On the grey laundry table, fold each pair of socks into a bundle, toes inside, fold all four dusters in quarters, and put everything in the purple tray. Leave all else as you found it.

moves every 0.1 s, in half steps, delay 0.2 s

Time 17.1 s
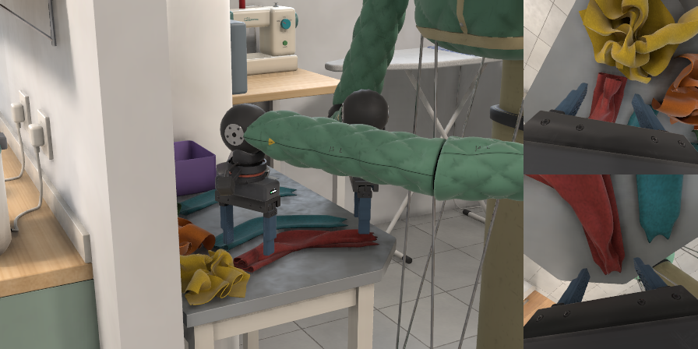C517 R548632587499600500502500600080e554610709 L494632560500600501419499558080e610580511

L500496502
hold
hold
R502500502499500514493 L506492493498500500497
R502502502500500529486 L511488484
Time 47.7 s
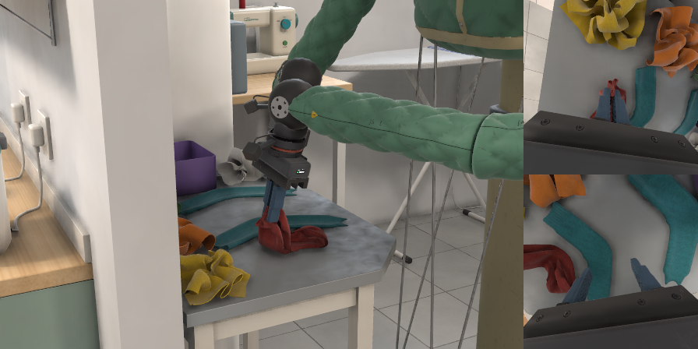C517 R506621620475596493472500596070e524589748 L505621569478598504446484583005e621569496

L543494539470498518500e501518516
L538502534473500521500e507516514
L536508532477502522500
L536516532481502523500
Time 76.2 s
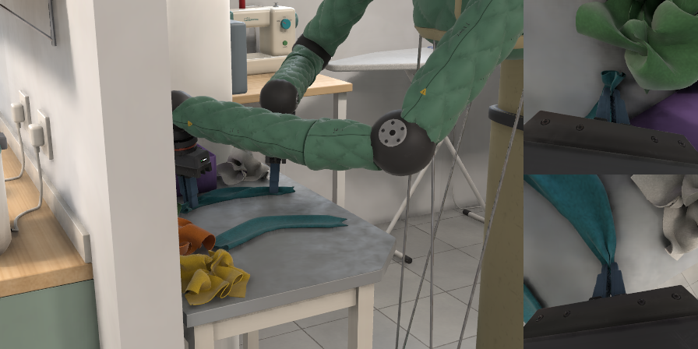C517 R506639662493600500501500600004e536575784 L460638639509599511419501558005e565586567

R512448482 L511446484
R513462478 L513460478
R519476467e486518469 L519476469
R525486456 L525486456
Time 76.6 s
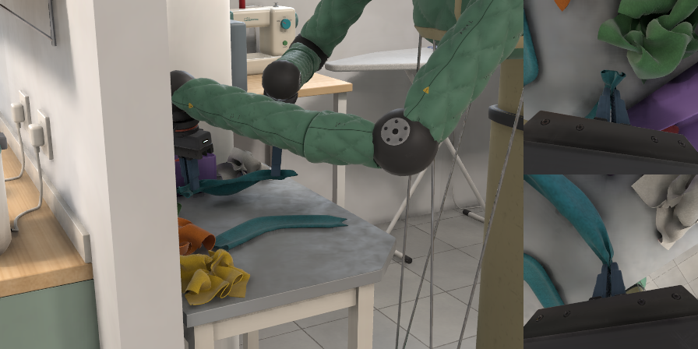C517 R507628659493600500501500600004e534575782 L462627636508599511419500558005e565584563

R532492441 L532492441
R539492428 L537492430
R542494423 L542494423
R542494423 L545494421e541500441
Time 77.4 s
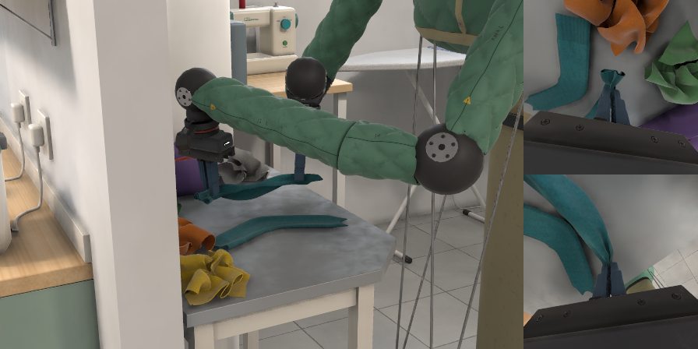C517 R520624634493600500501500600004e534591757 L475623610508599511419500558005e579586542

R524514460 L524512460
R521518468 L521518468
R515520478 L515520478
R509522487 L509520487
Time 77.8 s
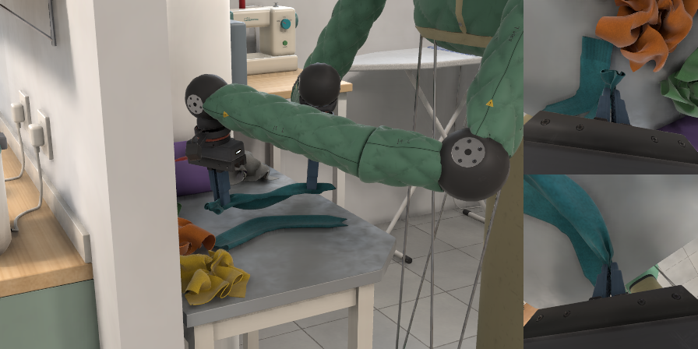C517 R526626623493600500501500600004e536596746 L481625600508599511419500558005e587586535

R508524491 L506524491
R508522491 L506524491
R509520487 L507520487
R509518484 L509518484
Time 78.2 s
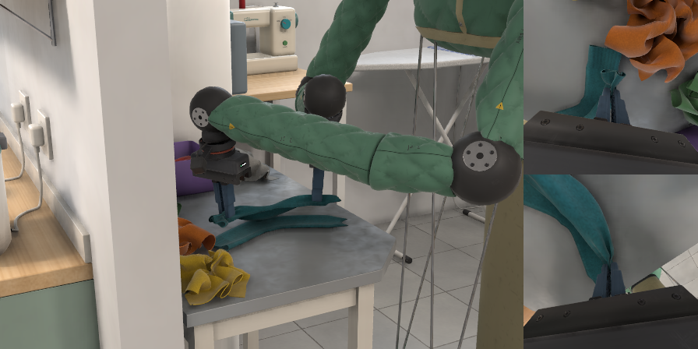C517 R528630619493600500501500600004e538598743 L483630596509599511419501558005e590587533

R510518482 L512516480
R512516480 L512516480
R512512482 L510512482
R509508486 L509508486
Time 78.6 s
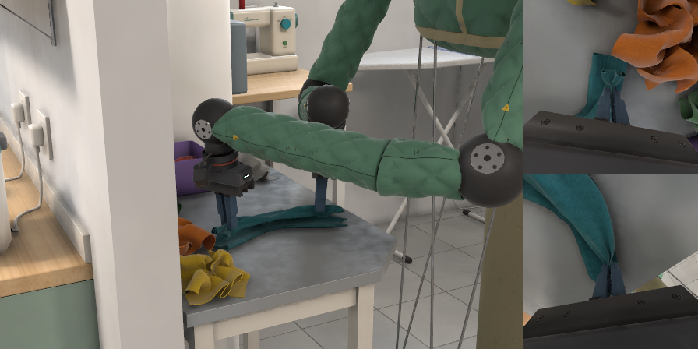C517 R530636616493600500501500600004e539600740 L484635593509599511419501558005e593588532

R506504493
hold
hold
hold
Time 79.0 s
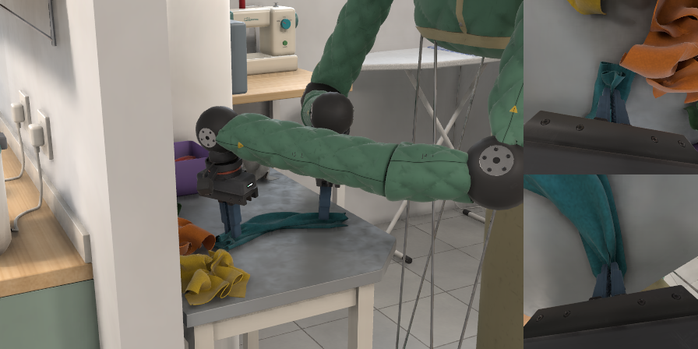C517 R531638613493600500501500600004e541601737 L486638590509599511419501558005e596588530

hold
hold
L502498500
hold
hold
R502498502500500500512 L502498500500500502511
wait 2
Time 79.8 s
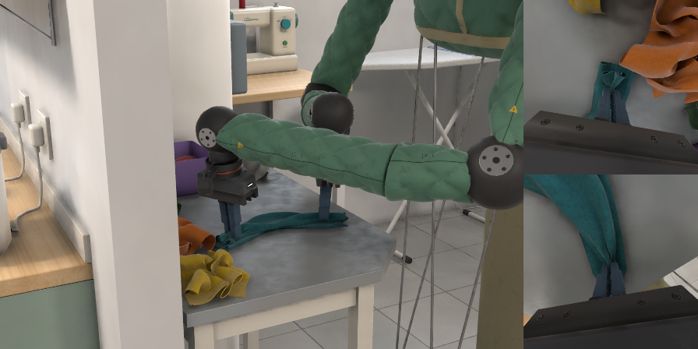C517 R531638613493600500501500600004e541601737 L486638590508599511419500558005e596588530

hold
R500498500500500500516 L502498500500500500516
hold
R502498500500500500516 L502496500500500500516
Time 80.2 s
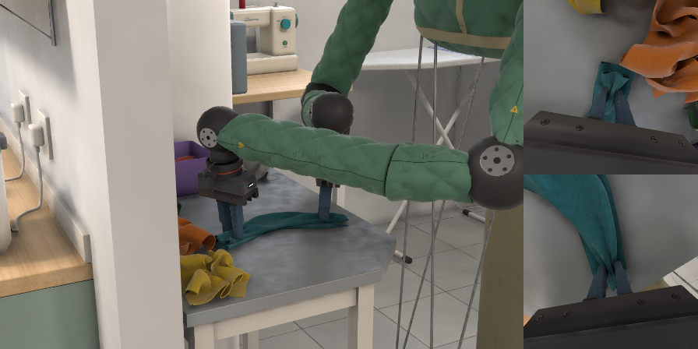C517 R531638613493600500501500600027e541601738 L486638590508599511419500558026e596588530

hold
R502496498500500502503 L502496500500500500504
R506488499500500508500e489498494 L500488498
R513480498500500518503 L499478496500500500504
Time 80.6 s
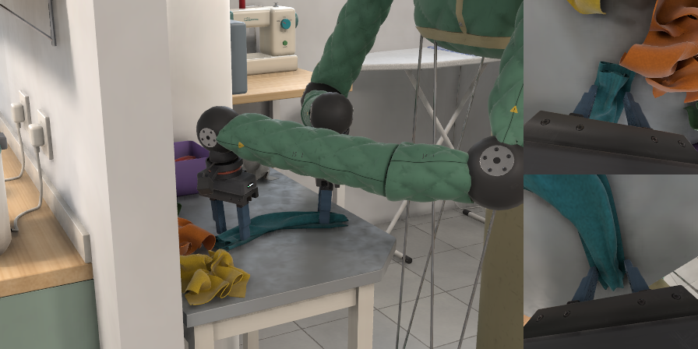C517 R531638613493600500501500600051e541601738 L486638590508599511419500558052e596588530

R515476499500500522500 L500466492
R519474498499500524500 L500460490e489486485
R519482498501500525500 L503464484
R517494497501500527500 L506470479500500502500
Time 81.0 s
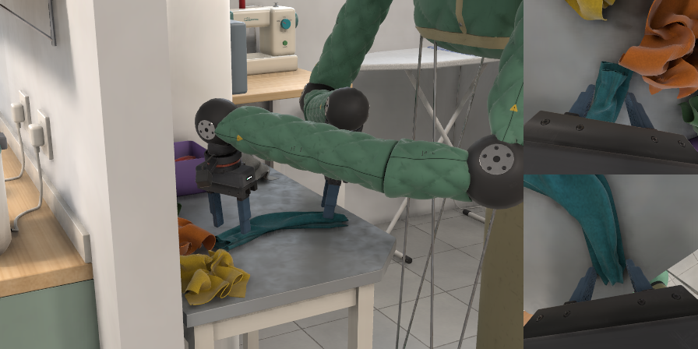C517 R533634613480598500501500600054e540601737 L486633589508599511419500558056e595587529

R513500497500500529500 L510474471498500502500
R513504498500500529500 L511476464498500502500
R513506498500500529500e492500488 L515476458498500502500
R508508500500500529496 L518476453498500502500
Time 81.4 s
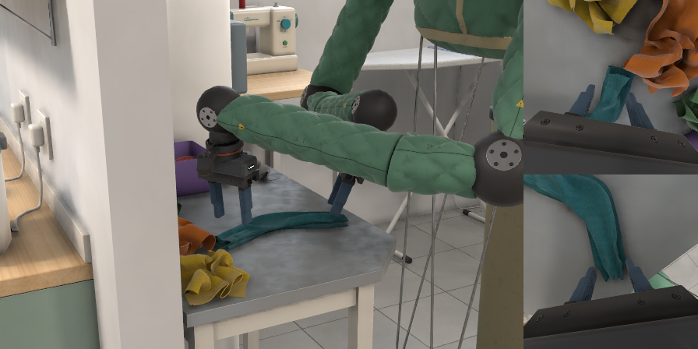C517 R536633612464593500501500600054e540602735 L486628584507599510419500558056e596585525

R502512500501500525500 L518478451498500502500
R498516502501500516494 L518480453498500502500
R496516501499500514500 L517482455498500502500
R496516501499500514491 L514484460498500502500
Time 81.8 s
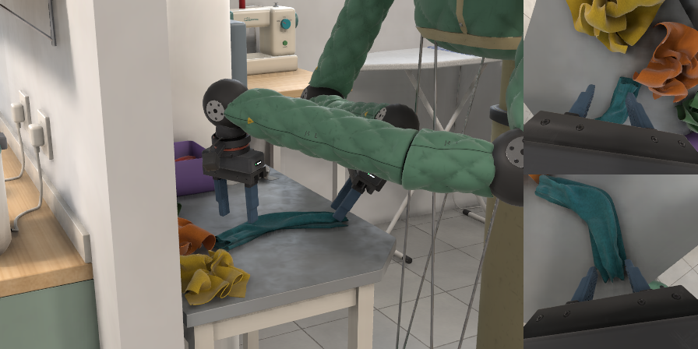C517 R537636612445583501501500600048e540602733 L490623573506600508419500558056e601582518

R498510502 L513486466496500501500
L511488476
L507492485498500502500
hold
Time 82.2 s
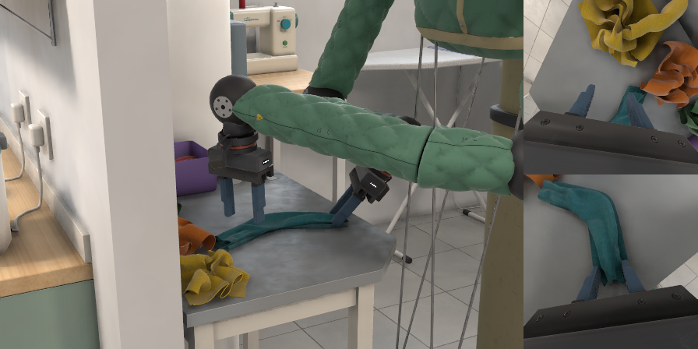C517 R537639612439579501501500600039e540602733 L493620565504600506419500558056e605580513

hold
R500498502500500502490
hold
hold
R502500502
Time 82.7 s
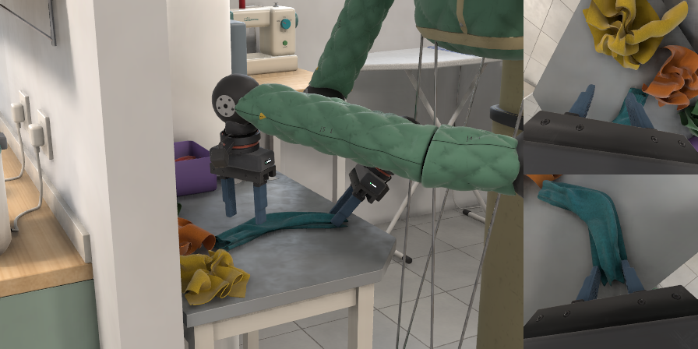C517 R536639612438579501501500600039e540602733 L493619563504600506419500558056e607579512

R502500502500500500490
hold
hold
hold
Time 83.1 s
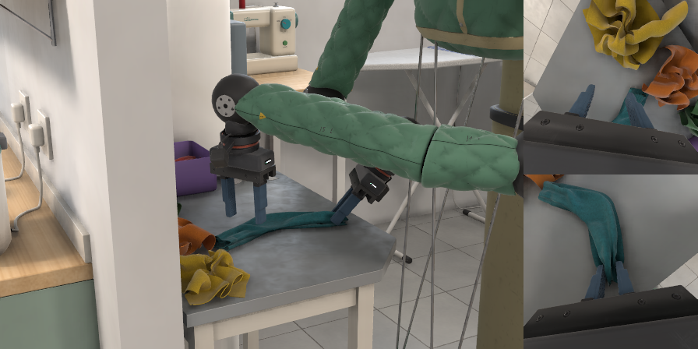C517 R536639612438578501501500600019e540602733 L493619563504600506419500558056e607579512

R502498502500500500491
hold
R502500502500500500497
hold
hold
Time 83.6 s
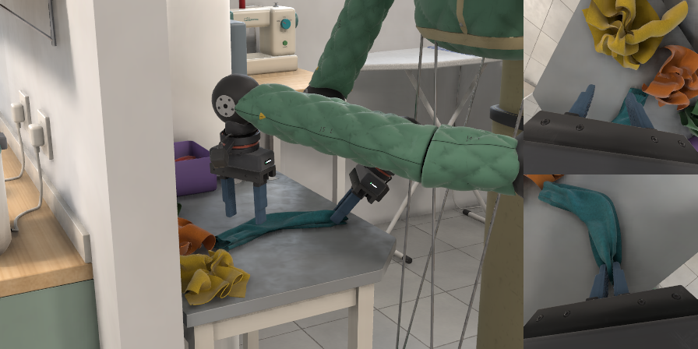C517 R536639612438578501501500600010e540602733 L493619563504600506419500558056e607579512

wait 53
L499498504
hold
hold
hold
R500498502501500496500
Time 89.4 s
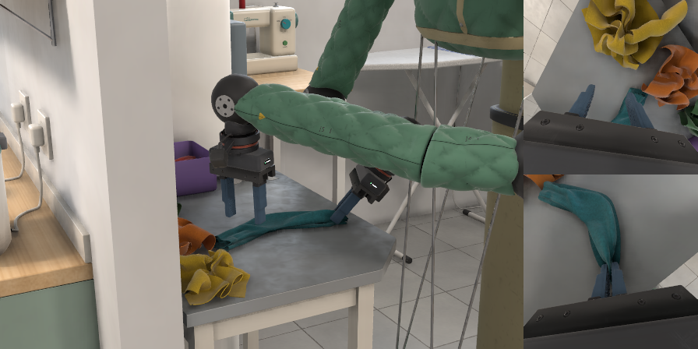C517 R536639612438578501501500600006e540602733 L493619564504600506419500558056e606579512

R500488502501498486500
R498476502499496475500e484490507 L502496502
R494472501500494469500
R488472500500494467500
R486474499500496469500
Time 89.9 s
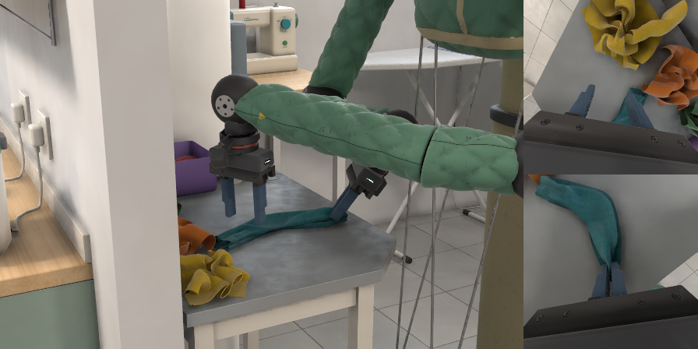C517 R536637612446584500500500600006e539601734 L493619564504600506419500558056e606579512

R482474500500496469500
R480478500502494470500
R476480499502494470500e476490495
R474482499502496470500e475490493
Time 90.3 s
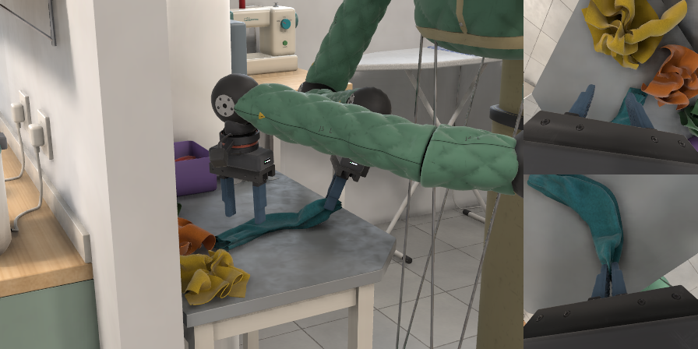C517 R533631612467594499496500600006e537600736 L493619564504600506419500558056e606579512

R472484498502496468500
R472488498502494468500
R472490498502494470500
R472492498502496470500
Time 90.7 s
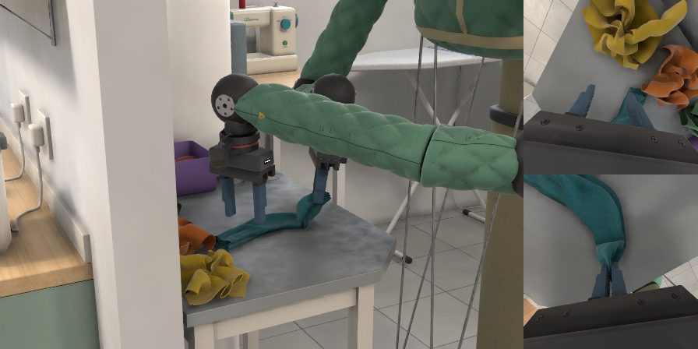C517 R527628611489599499492500600006e532598735 L493619564504600506419500558056e606579512

R472496498504496470500e460484484
R472500498504496470500e441470488
R471502500504496470500e439466490
R484500501502496482500e463480492
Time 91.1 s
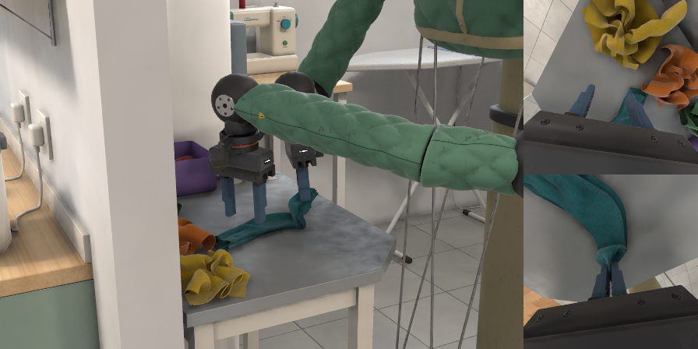C517 R521627610512599502488500599006e528596732 L493619564504600506419500558056e606579512

R496498501499498494500e485492493
hold
R502496500
hold
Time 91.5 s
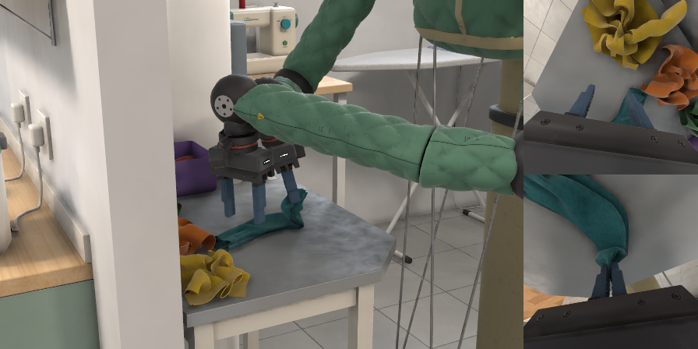C517 R517627610526596504486500599006e520592732 L493620564504600506419500558056e606579512

R498500500501500496500
R490504500503498486500e474486489
R482508500503496476500e452472486
R478510500504494470500e444466483
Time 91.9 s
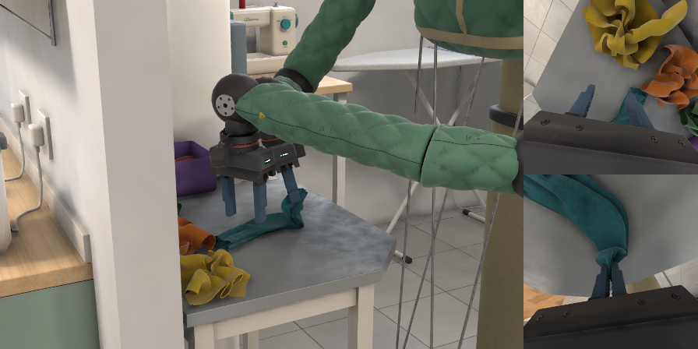C517 R517627610527596504486500599006e520592732 L493619564504600506419500558056e606579512

R480512500504494468500e449468477
R486514499506496469500e456468475
R490516500506496469500e459470473
R494516501506494471500e461474470
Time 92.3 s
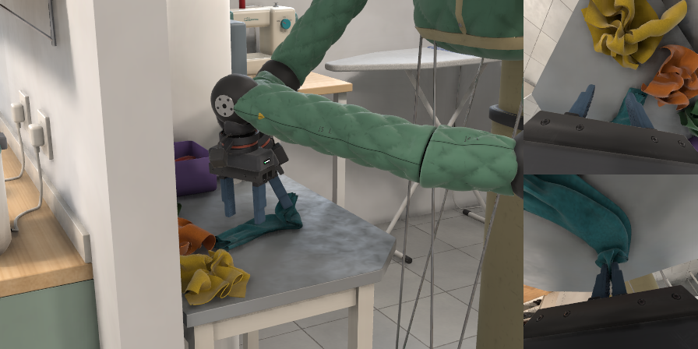C517 R512630610545589508482500598006e510586729 L493619564504600506419500558056e606579512

R496516501505496475506e467480471
R498510500503498484500e480488478
R498504502501500494518
R500500502
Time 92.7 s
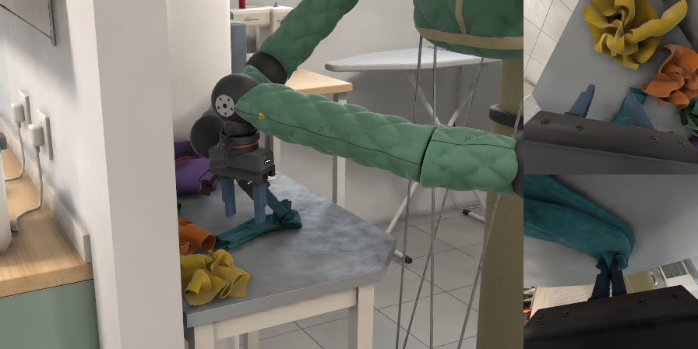C517 R510634609563576514479500598006e502580725 L493619564504600505419500558056e607579512

R498498502
R488496498
R477492493500500500504
R471488492e472476478
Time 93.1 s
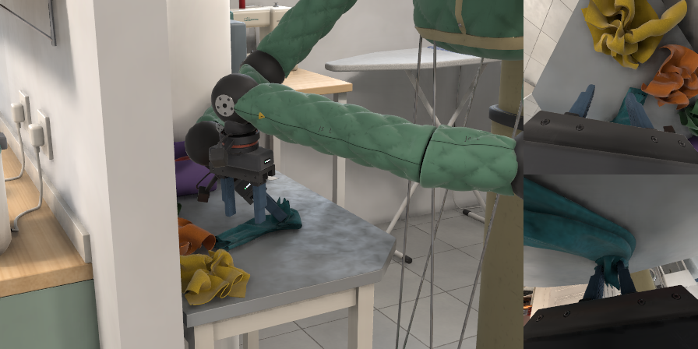C517 R510635609565574514479500598024e501579724 L493619564504600506419500558056e607579512

R473482494499500504506e458462485
R480470500497500516500e465464503
R491460502492500527506e476474516
R497456505492500531500
